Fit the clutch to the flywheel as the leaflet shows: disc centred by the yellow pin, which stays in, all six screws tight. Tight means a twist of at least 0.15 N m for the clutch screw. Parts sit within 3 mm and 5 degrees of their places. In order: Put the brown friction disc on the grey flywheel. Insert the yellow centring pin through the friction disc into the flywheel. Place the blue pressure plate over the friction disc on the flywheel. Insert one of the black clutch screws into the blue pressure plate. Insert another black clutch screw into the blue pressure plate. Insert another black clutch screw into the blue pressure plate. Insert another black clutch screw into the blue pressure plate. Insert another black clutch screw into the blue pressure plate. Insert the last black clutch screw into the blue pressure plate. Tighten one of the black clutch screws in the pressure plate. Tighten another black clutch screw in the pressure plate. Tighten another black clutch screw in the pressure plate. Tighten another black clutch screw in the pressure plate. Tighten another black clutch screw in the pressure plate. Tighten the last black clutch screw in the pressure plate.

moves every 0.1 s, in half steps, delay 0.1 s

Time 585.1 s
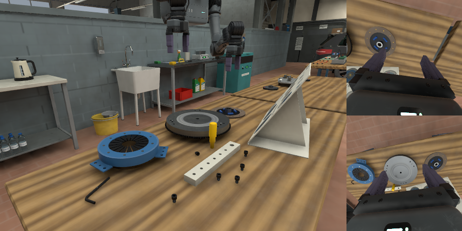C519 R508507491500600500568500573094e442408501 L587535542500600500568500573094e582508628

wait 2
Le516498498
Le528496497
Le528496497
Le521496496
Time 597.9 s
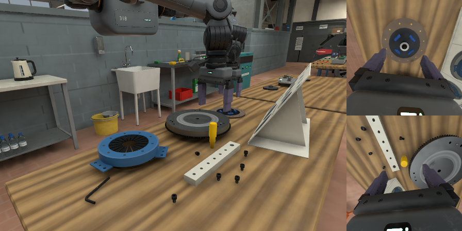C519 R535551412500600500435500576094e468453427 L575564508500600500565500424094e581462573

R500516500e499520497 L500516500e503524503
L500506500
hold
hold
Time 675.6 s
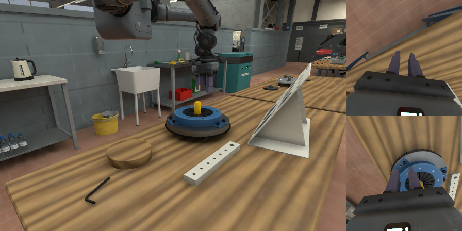C519 R540551481500600500565500424026e510454421 L541562541499600500599501515025e553458604

R500498500
hold
hold
B500500496
B500500486
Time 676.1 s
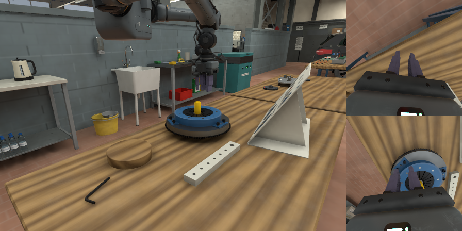C519 R540550481500600500565500424026e510453421 L541562541499600500599501515025e553458604

B500500472
B500500459
B500500447
B500500437
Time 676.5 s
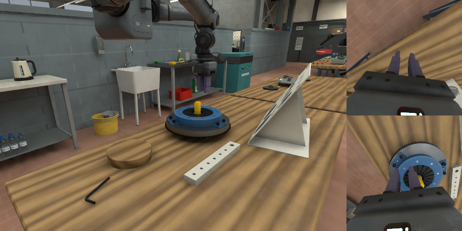C519 R536551474500600500559500419026e501453416 L541562533499600500600501508025e558458596

B500500432
B500500429
B500500430
B500500433
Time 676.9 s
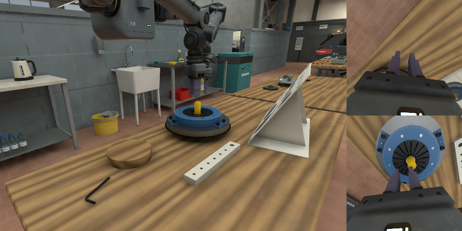C519 R522551457500600500542500409026e476453407 L540562513499600500599501487025e569458571

B500500440
B500500449
B500500462
B500500475
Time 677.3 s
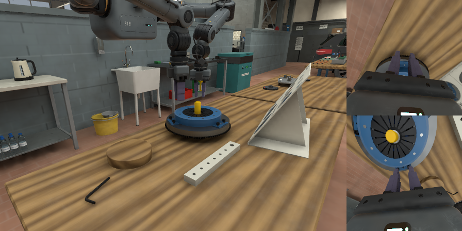C519 R508551445500600500526500403026e452453404 L535562498499600500596501470025e574458548

B500500489
hold
hold
R500500500500500500492 L502498496500510500492 B500500499
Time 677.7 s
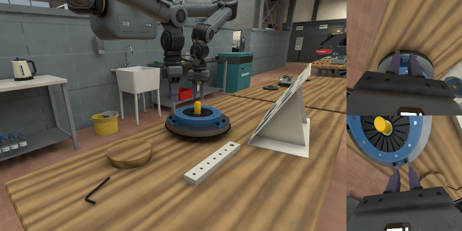C519 R502551441500600500519500402026e446453404 L532562492500600500593501464025e574458542

L504498491500524500500
R500508500500506500500 L510496482500544500500
R500518500500514500500 L515492476500564500500
R499526497500530500500 L517490470500582500500
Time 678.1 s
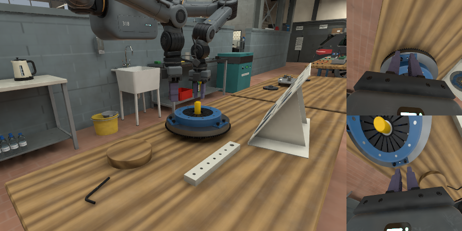C519 R502551441500600500519500402018e446454404 L533561491500600500588501452025e574457540

R500532496500546500500 L518492468500590500500e491468475
R500530496500558500500 L517494470498584499500
R499522497500560500500 L516494472498572499500
R499512497500548500500 L510498481500552500500
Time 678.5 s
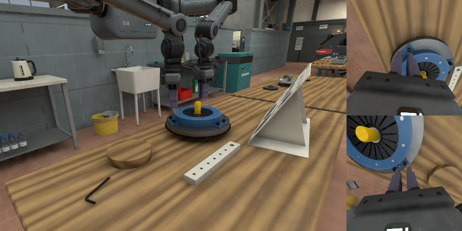C519 R502557440500600500485500401018e445459404 L537559483500600500537500407017e572451535

R499504497498532499500 L505498487500532500500
L502498494500516500500
R500500500500504500500
hold
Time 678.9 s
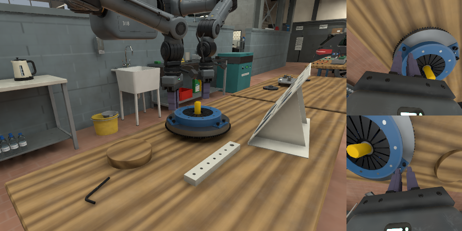C519 R501559440500600500460500408018e445462404 L539559480500600500510500400017e571449533

hold
R497504501500462500483 L501506503500462500483
R497510501500422500500 L501512503500422500500e508522508
R498514499499402502500 L500514504500404500500e504526506
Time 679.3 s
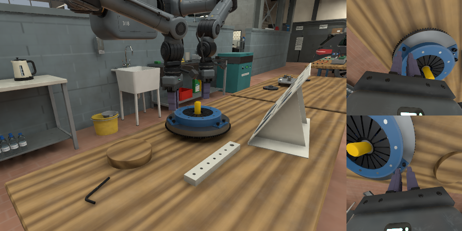C519 R501559440500600500471500404018e445461404 L539559480500600500521500402017e571451534

R499514497500396500500e514482504 L501514503500396500500e503532512
R499516497500394500500e511480505 L501516503500392500500e504538510
R498516499500392500500 L499518502500392500500e502534510
R498518499502392501500 L500518500500392500500e501534509
